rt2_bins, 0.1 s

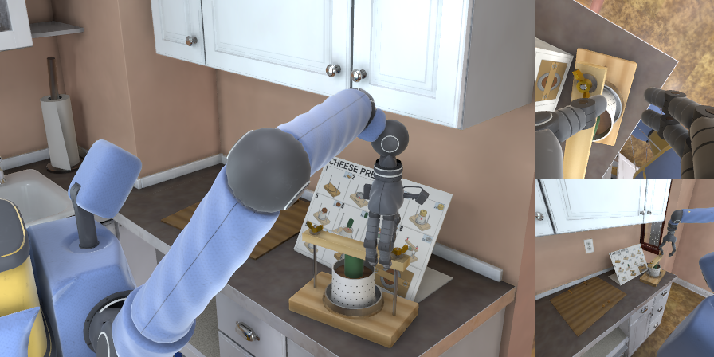R 625 -309 1147, 0 0 -100, -79 -61 0, 43, tips 0 -33 177, 15 33 178, -15 33 178. Base. Camera -135 -1251 1826, 42 82 -39, 88 -46 -3

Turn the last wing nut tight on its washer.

0 134 132 128 128 129 141 183 128 128 128 128 128 128 128 128 128 128 128 128
